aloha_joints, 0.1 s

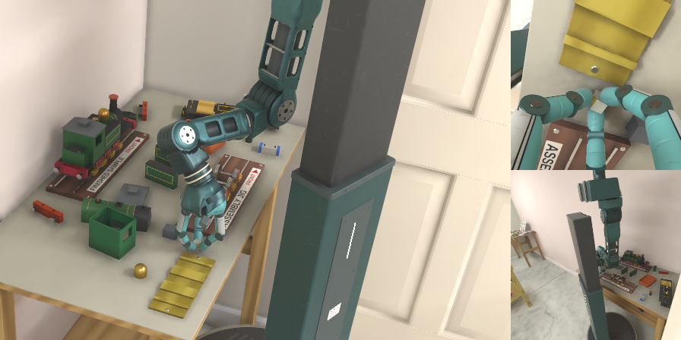R joints -86 -1 96 39 -107 76, 32 271 21, 0 0 -100, 95 31 0, 11, tips 0 -13 151, 13 7 152, -13 7 152. Torso joints 833. Base. Camera -850 1215 1013, 53 -66 -52, -72 -68 12
[-1.506, -0.017, 1.669, 0.673, -1.874, 1.325, 0.08, 0.000, -0.013, 0.151, 0.013, 0.007, 0.152, -0.013, 0.007, 0.152, 0.833, 0.000, 0.000, 0.000]

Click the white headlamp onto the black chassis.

[-1.501, -0.038, 1.722, 0.659, -1.894, 1.298, 0.00, 0.000, -0.003, 0.146, -0.002, -0.001, 0.143, 0.002, -0.001, 0.143, 0.833, 0.000, 0.000, 0.000]
